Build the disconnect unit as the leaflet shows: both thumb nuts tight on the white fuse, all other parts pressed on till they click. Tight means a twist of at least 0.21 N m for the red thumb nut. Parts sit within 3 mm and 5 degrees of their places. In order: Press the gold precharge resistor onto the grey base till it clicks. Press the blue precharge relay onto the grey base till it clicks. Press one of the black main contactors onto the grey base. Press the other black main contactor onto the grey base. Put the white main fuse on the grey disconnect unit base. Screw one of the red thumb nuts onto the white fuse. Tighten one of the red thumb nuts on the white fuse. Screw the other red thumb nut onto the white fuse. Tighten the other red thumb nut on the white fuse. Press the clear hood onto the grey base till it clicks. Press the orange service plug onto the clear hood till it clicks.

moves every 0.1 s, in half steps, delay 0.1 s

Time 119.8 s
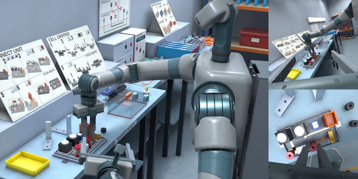C521 R456704626500600500585500552027e504646696 L482648519489507599598518510128e556695442

R502500501500630500500
R502500501500592500500
hold
hold
hold
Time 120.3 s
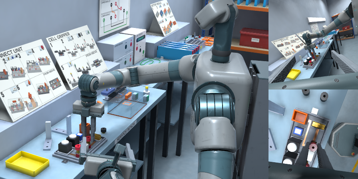C521 R457704626500600500597500474027e505650694 L482648519489507599598518510128e556695442

hold
R502500501500456500511
R502500501500410500500
R502498501500376500500
R502496501500368500500
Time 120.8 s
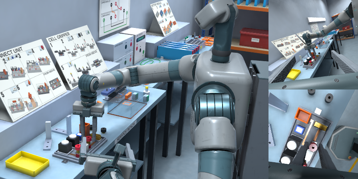C521 R457704626500600500600500505038e504648695 L482648519489507599598518510128e556695442

R502498501500366500500
R501498502500366500500
R502498501500364500500
R502498499498366501500e496472507
R502498501500366500500
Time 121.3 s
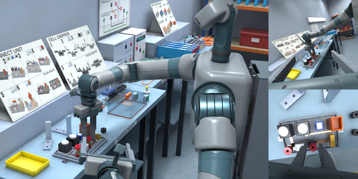C521 R456704626500600500548500587038e503643696 L482648519489507599598518510128e556695442

R502498501500366500500
R502498501500364500500
R502498499500364500500
R501498502500366500500
R502498501500366500500
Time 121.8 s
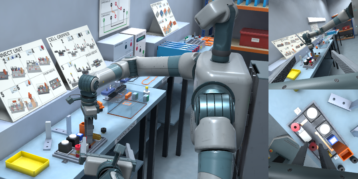C521 R456704626500600501451499587038e502638697 L482648519489507599598518510128e556695442

R502498501500366500500
R502498501500364500500
R502498501500364500500
R502498501500372500500
R502498501500412500500e496484499
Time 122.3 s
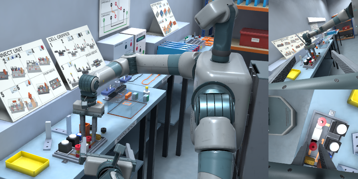C521 R457704626499600500400499504038e502634698 L482648519489507599598518510128e556695442

R502498501500454500500
hold
hold
hold
R500498500500546500463
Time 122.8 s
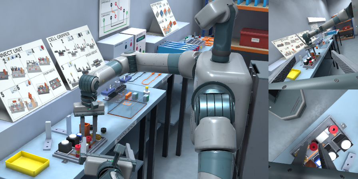C521 R457704626500600500403500474038e502633698 L482648519489507599598518510128e556695442

R500498500500592500500
R502498499498624501500
R502498501498634501500
R502498501498636501500
R502498501500636500500
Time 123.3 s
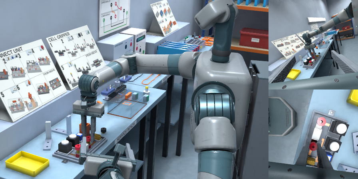C521 R457704626500600500407500536026e502636698 L482648519489507599598518510128e556695442

R501500502500636500500e501516496
R501500502500636500500
R501500502500636500500
R501500502500636500500
R501500502500636500500
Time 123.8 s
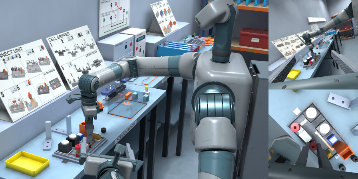C521 R457704626500600500492500600026e503641697 L482648519489507599598518510128e556695442

R499500502500636500500
R499500504500634500500
R499500504501628502500
R499500504501590502500
R503500503501548502500
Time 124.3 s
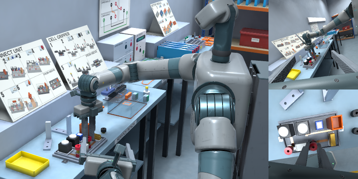C521 R456704626500600500579500561025e504646696 L482648519489507599598518510128e556695442

hold
R502500501500504500500
hold
hold
R502500501500528500500
R502500501500550500500e499504496
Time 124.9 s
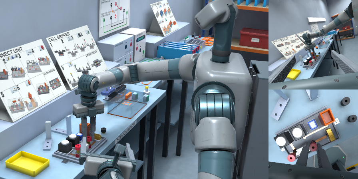C521 R456704626500600500586500551025e504646696 L482648519489507599598518510128e556695442

R502500501500548500500
hold
hold
hold
hold
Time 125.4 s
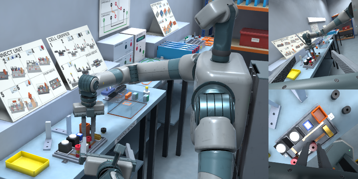C521 R456704626500600500595500530025e504647695 L482648519489507599598518510128e556695442

R503500503500504500512
hold
R502498501
hold
R502478501
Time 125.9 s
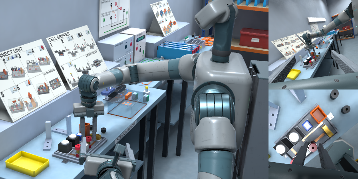C521 R457704626500600500596500528037e504647696 L482648519489507599598518510128e556695442

R504446505e491466505
R508418523504506499500e491430519
R520404551508512498500e502402539
R533418582511518495500e521400554
R542446609511520495500e548430568
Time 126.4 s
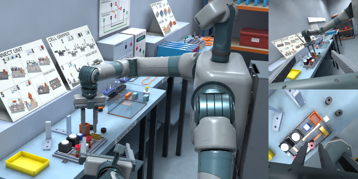C521 R458691631500600503597499524037e504632701 L482648519489507599598518510128e556695442

R549474626513522494500e563460570
R550490631513522494500
R551496633513522494500
R551498633514522496500
R553498633514520496500
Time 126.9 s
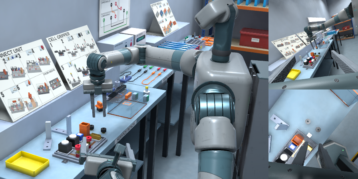C521 R468686658505599512600494508037e521626717 L482648519489507599598518510128e556695442

R550498631516520498500
R550498631516520498500
R550498631516520498500
R550498631516522498500e584484541
R551498633516522498500e583480538
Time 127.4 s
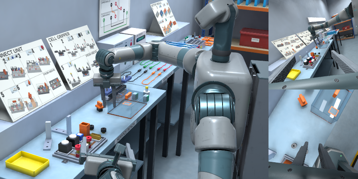C521 R479686687509597521599492492037e539624728 L482648519489507599598518510128e556695442

R551496633516520500500
R550496631516520500500
R550496631517520502500
R552498631516520500500
R552498631517520502500
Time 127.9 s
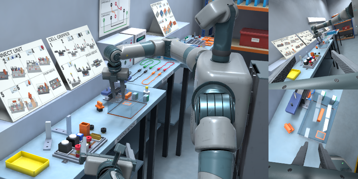C521 R489686716513594530597494475037e558621734 L482648519489507599598518510128e556695442

R550498631517520502500
R545504618517518502500
R537514598515516502500
R526516565513512503500
R516510535509508502500
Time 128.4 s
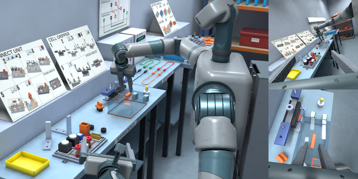C521 R499688741517591538592498462037e569620737 L482648520489507599598518510128e556695442

hold
hold
hold
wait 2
R501498496
hold
